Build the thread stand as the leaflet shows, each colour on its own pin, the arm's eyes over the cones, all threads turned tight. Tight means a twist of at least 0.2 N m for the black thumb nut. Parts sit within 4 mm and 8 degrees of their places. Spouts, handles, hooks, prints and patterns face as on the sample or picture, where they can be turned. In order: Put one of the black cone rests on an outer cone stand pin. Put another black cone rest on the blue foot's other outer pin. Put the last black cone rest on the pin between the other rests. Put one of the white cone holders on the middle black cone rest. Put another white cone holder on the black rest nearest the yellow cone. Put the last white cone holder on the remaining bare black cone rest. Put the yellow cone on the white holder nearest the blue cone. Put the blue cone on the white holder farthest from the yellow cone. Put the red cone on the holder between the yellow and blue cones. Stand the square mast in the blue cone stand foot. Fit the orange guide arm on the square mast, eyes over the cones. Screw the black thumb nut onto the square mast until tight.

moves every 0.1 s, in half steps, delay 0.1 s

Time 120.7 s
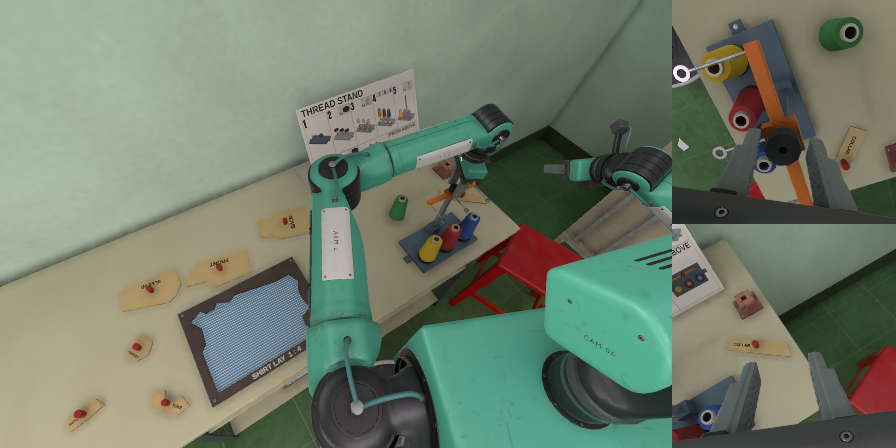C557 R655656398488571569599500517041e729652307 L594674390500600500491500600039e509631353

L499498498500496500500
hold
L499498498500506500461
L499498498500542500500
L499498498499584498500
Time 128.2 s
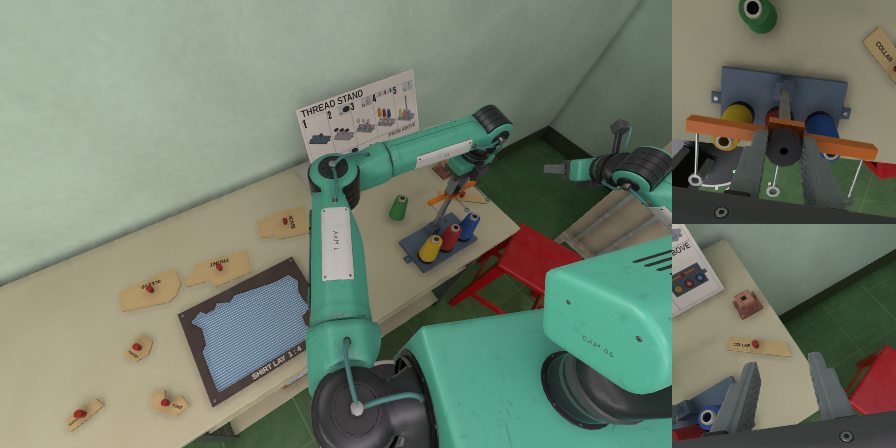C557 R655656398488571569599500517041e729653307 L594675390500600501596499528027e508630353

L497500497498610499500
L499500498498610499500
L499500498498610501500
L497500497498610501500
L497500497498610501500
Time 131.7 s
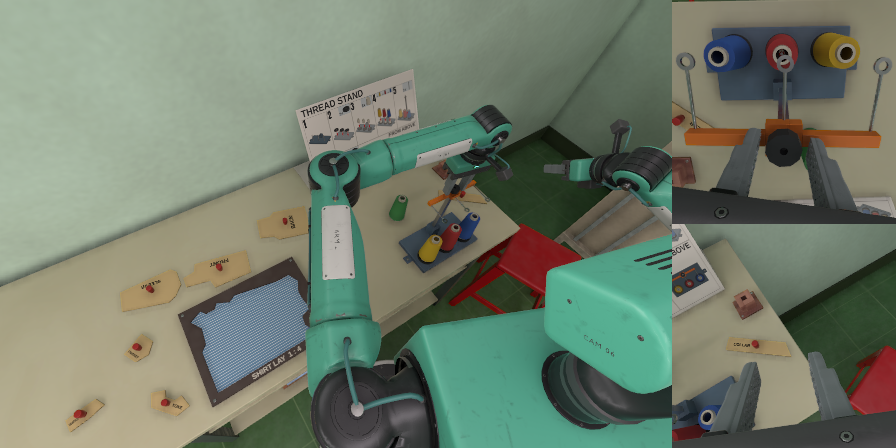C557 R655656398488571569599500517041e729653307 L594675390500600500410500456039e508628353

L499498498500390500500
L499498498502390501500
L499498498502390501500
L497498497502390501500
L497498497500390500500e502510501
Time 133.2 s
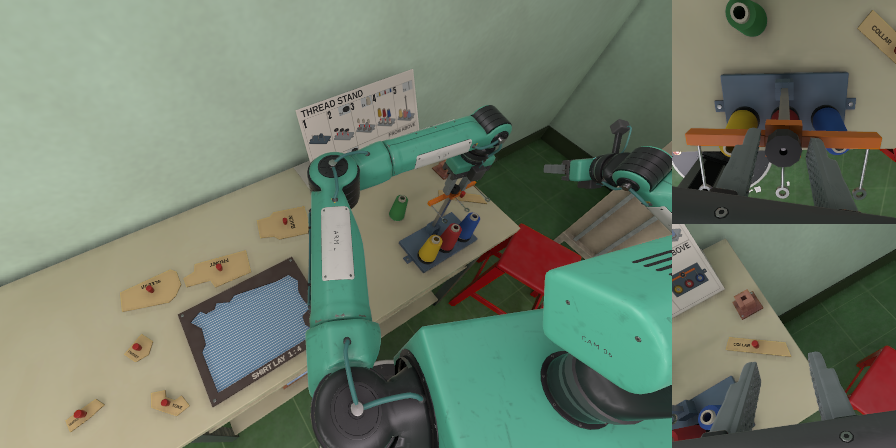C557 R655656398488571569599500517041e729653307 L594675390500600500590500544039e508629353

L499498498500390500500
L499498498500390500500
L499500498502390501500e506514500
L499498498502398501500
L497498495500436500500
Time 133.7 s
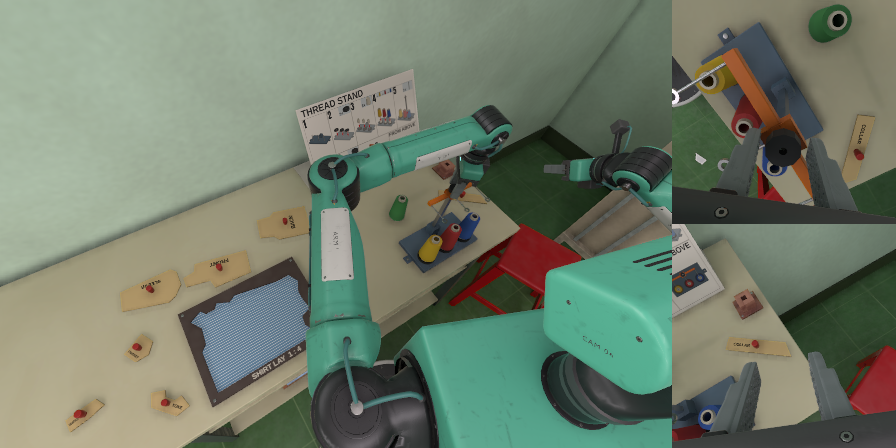C557 R655656398488571569599500517041e729653307 L594675390500600501499499600039e508631353

hold
L499498498
L499498498500500500500
hold
L499498498500508500461
L499498498500546500500
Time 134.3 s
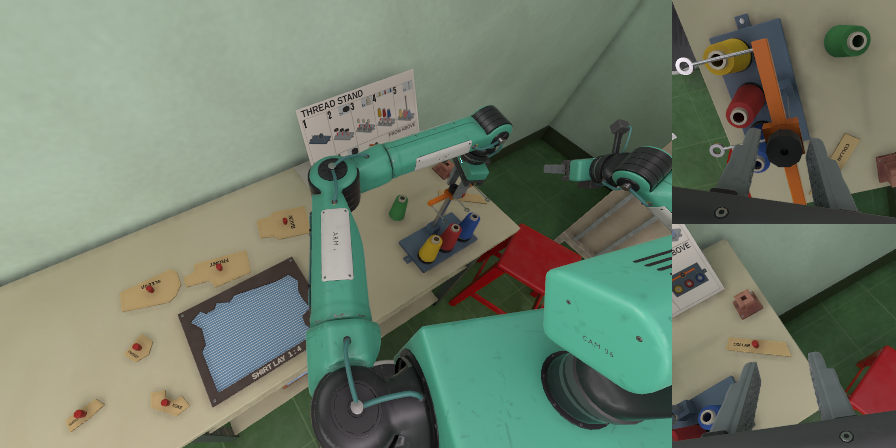C557 R655656398488571569599500517041e729653307 L594675390500600500490500599039e508632353

L499498498500588500500
L499498498498608499500
L499498498498610499500
L499498498500610500500
L497498495498610499500
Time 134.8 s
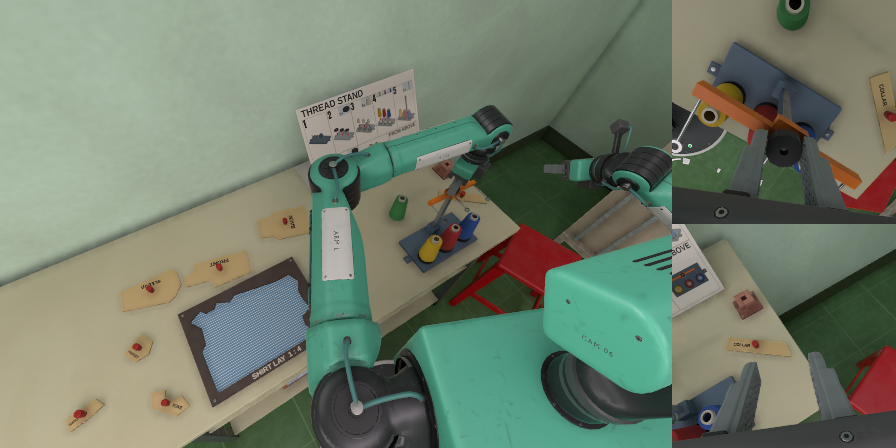C557 R655656398488571569599500517041e729653307 L594675390500600501569500573027e509630353

L497498497498610499500
L497498497498610499500
L497498497498610499500
L499498498498610499500
L499498498498610501500
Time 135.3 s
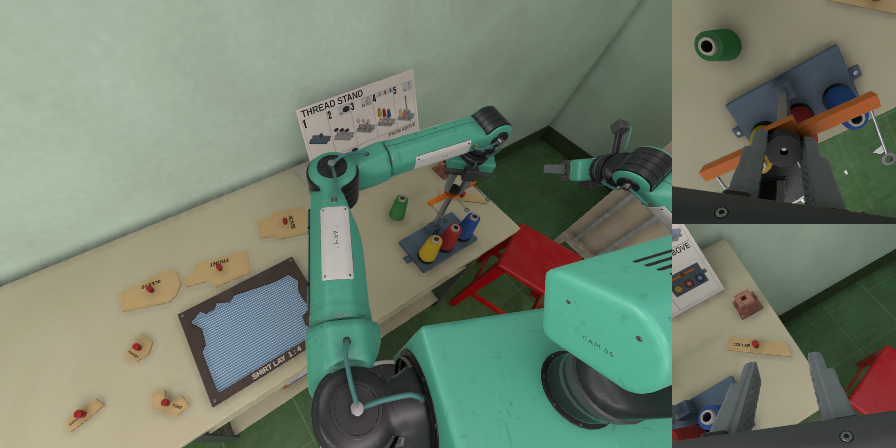C557 R655656398488571569599500517041e729653307 L594675390501600501597500477027e508629353

L497498495498610501500
L497498495498610501500
L497498497498610501500
L497498497498610501500
L497498497498610501500
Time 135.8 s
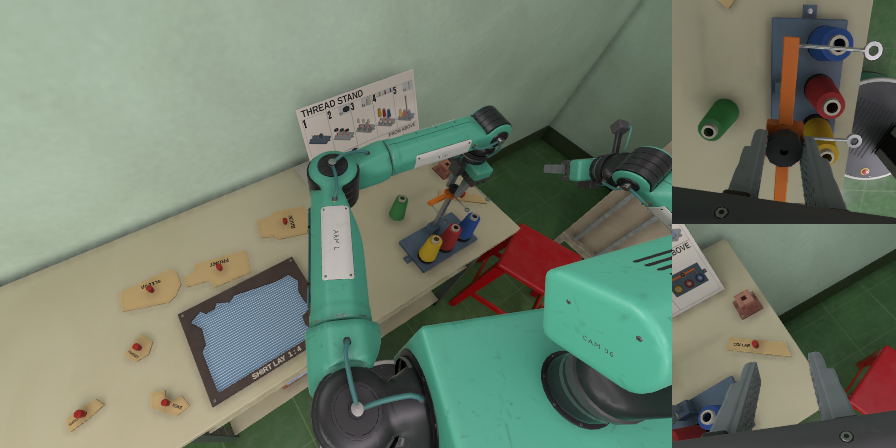C557 R655656398488571569599500517041e729653307 L595675390501600501519500402027e508628353

L497498497498610501500
L497498497498610501500
L497498495499610502500
L497498495499610502500
L497498497498610501500e510506501
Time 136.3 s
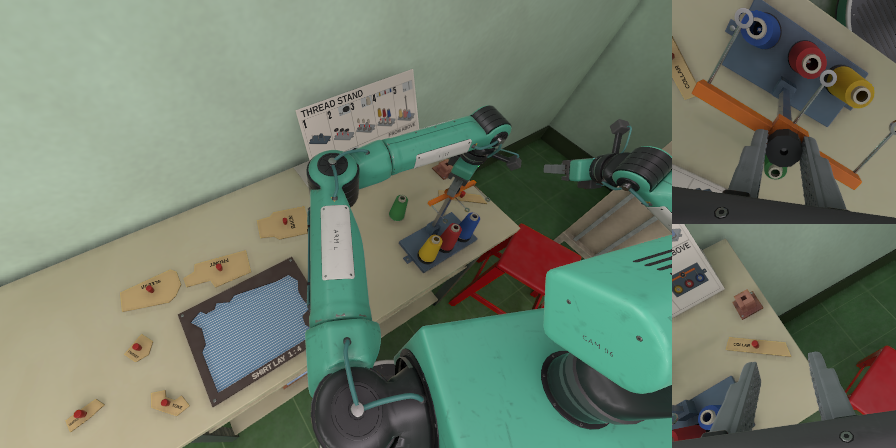C557 R655656398488571569599500517041e729653307 L595675390501600501432501427027e508628353

L496498499498610501500
L497498497499612502500
L497498497499610502500
L497498497499610502500
L497498497499610502500
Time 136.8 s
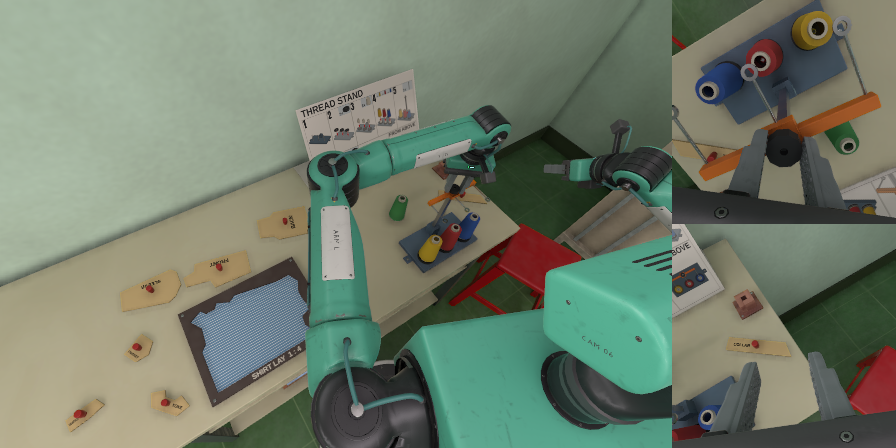C557 R655656398488571569599500517041e729653307 L594675390501600500402501522027e508628353

L497498497499610502500
L499498498500500500500
hold
hold
hold
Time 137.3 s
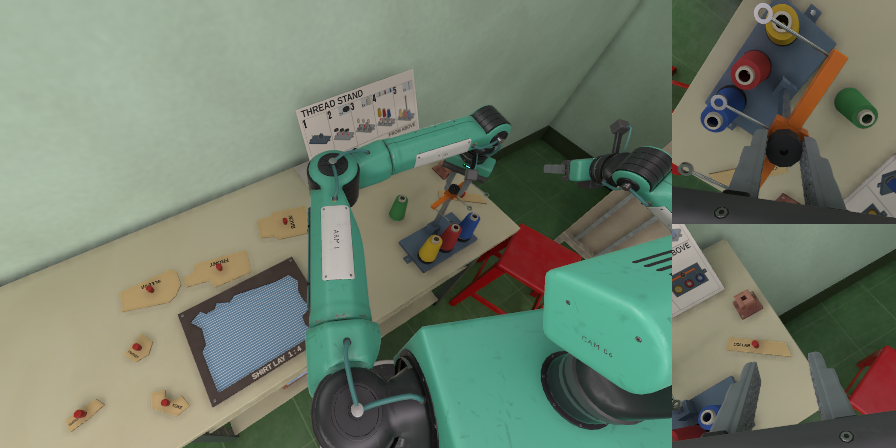C557 R655656398488571569599500517041e729653307 L594675390501600500414501551027e508628353

hold
L499498498500504500500
L499498498500530500500
L499498498501556498500
L499498498501564498500
L499498498501558498500
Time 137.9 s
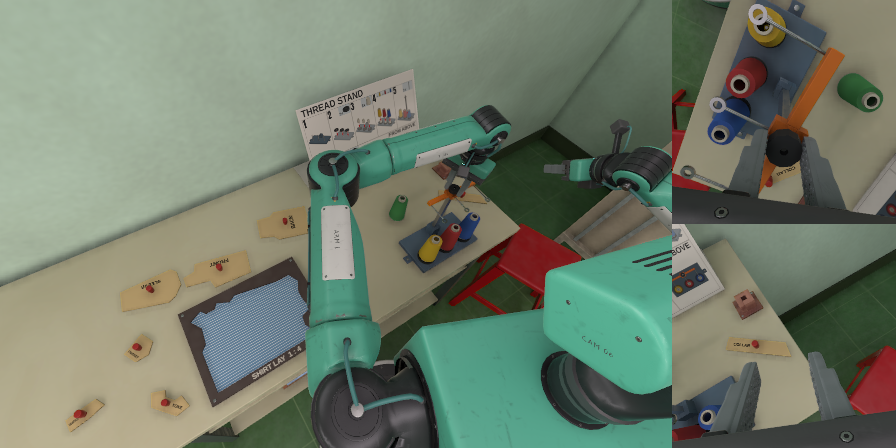C557 R655656398488571569599500517041e729653307 L594675390501600500431501572027e508628353

L499498498501538498500
hold
hold
L499498498500496500500
L499498498500490500500
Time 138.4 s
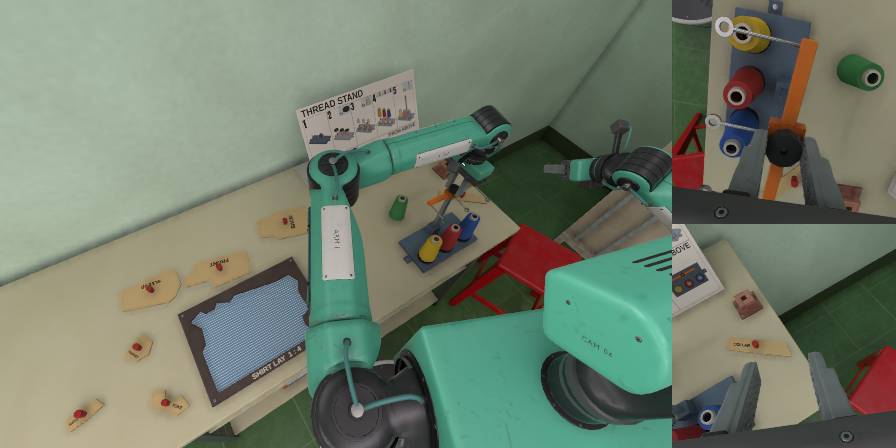C557 R655656398488571569599500517041e729653307 L594675390501600500446500584027e508628353

hold
L497498497501496498518
hold
L499498498500500500500
hold
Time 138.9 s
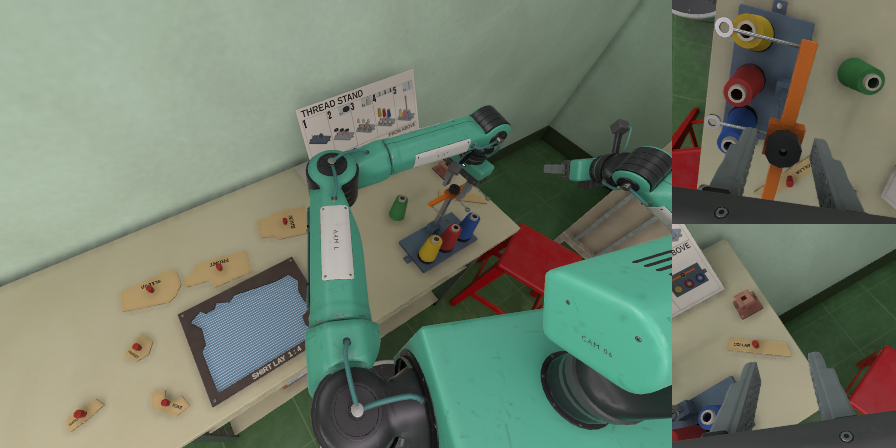C557 R655656398488571569599500517041e729653307 L594675390501600500443501582045e507628353

L499496498
L499482498
L495464494
L486446485
L473438473
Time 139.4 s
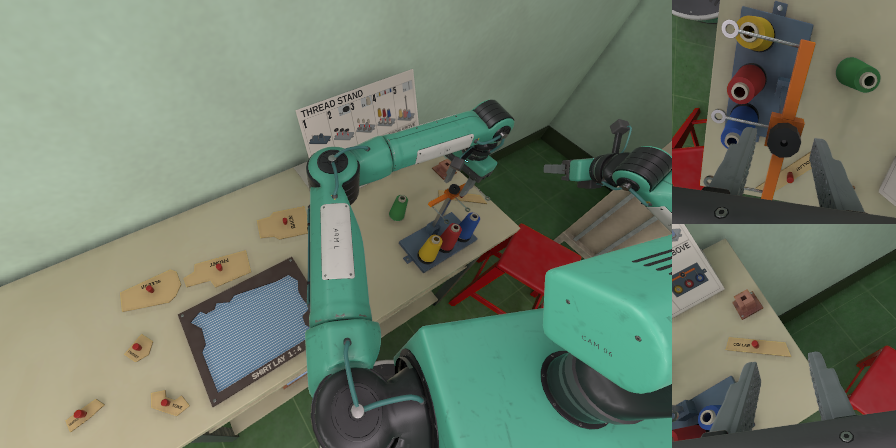C557 R655656398488571569599500517041e729653307 L593668389501600500443501582045e506624353

L453446454
L434458436
L424474427
L423484424
L426490427
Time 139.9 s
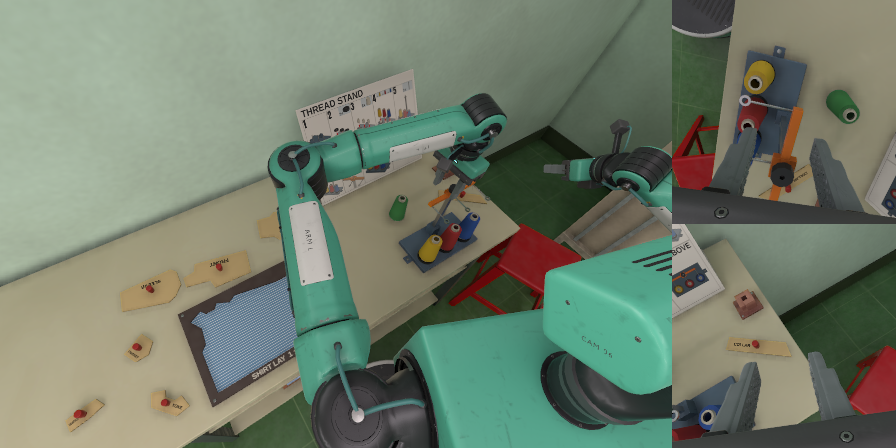C557 R655656398488571569599500517041e729653307 L578659375501600500443500582045e491620350

L434492434
L449494449
L465496464
L482498482
hold
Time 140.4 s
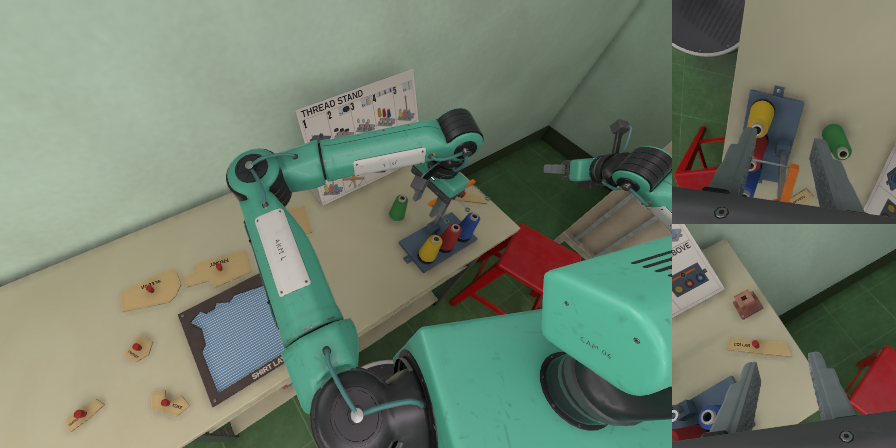C557 R655656398488571569599500517041e729653307 L564658362501600500443500582045e474621344

L499500498
hold
hold
hold
hold
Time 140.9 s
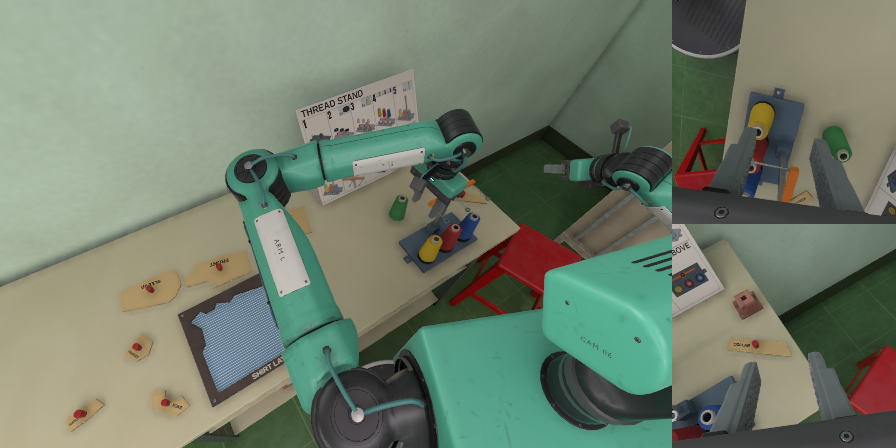C557 R655656398488571569599500517041e729653307 L564658362501600500443501582045e474621344

hold
hold
hold
hold
hold
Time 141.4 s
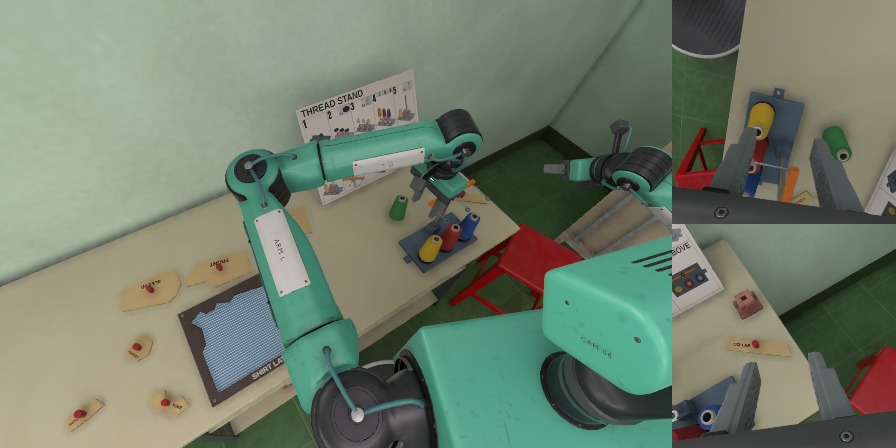C557 R655656398488571569599500517041e729653307 L564658362501600500443501582045e474621344

done
